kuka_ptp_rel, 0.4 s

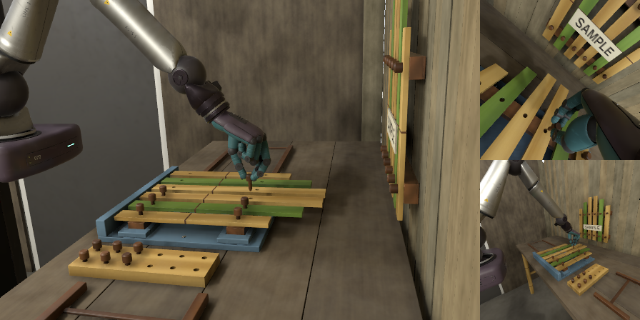R joints 1 37 2 100 2 6 -4, 623 24 97, 0 0 -100, 100 4 0, 7, tips 15 35 124, 24 56 125, 6 58 126, -10 42 56, -22 42 51. Torso joints 650. Base. Camera 837 -834 362, -25 93 -26, 97 25 -5

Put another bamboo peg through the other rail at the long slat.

PTP_REL {A1 -0.26, A2 2.04, A3 -0.31, A4 -0.20, A5 -0.12, A6 -1.90, A7 0.04}
GRIP(0.0)
